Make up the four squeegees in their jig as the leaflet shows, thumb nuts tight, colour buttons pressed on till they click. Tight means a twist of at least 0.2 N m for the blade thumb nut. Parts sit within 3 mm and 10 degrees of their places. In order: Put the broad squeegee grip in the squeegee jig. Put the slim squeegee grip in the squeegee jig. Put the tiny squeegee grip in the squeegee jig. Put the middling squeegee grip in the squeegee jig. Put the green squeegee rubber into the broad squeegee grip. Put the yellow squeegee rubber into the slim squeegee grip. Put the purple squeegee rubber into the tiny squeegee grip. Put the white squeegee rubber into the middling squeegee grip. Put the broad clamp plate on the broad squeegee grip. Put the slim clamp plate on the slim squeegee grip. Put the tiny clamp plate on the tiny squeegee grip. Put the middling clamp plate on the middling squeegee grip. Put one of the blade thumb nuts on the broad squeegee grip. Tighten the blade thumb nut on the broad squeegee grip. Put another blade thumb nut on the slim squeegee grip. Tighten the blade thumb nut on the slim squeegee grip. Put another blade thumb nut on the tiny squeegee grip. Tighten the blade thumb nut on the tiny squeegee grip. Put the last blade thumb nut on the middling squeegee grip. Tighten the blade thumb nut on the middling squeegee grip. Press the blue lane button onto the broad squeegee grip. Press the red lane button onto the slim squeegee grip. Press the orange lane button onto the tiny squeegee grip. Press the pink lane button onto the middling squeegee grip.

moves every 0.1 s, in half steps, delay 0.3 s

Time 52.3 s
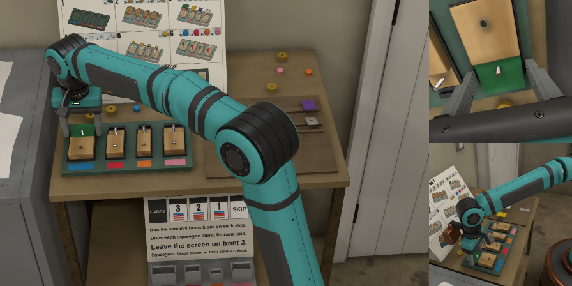C543 R418796573500600500400500494067

R503484499
R503470499
R503454499
R509448499
R535450499
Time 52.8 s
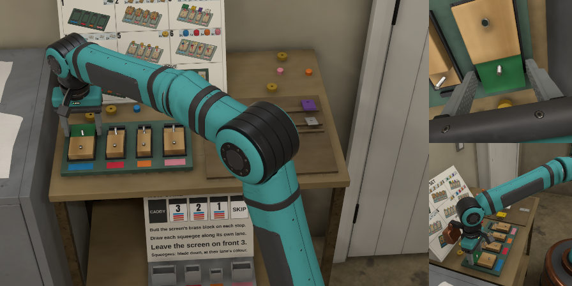C543 R419796573500600500400500494067

R569456501
R612468501
R639476504500500500481
R656488505
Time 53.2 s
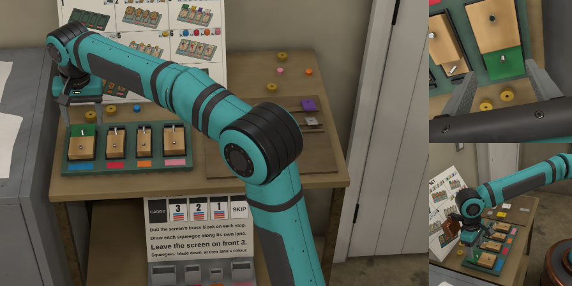C543 R421787573500600500400500494067

R661494504
R661500504
R661504504
R659508504
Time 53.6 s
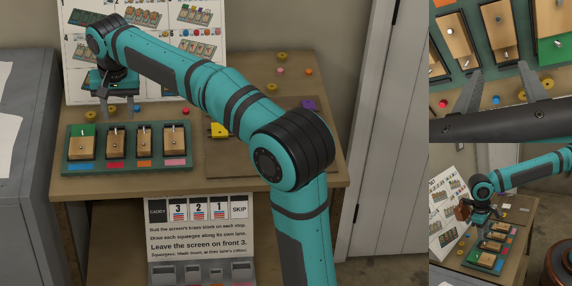C543 R445784574499600500400499494048

R659512504
R659516504
R654522504
R631528503
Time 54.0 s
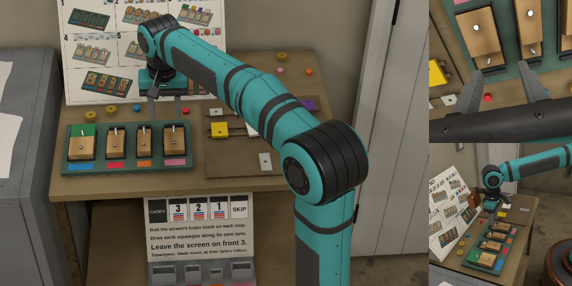C543 R472785575499600500400499494048

R597532502
R554526501
R524514499
R507502499
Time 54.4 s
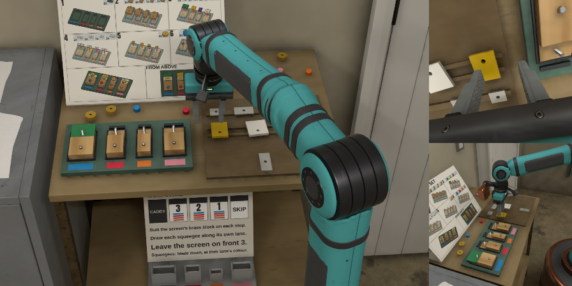C543 R498789576499600500400499494048

hold
hold
hold
hold
R498498499
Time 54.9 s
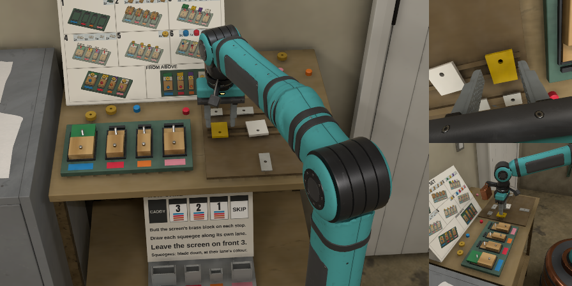C543 R502792576500600500400500494048

R498500499
hold
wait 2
R499508497
R499520497
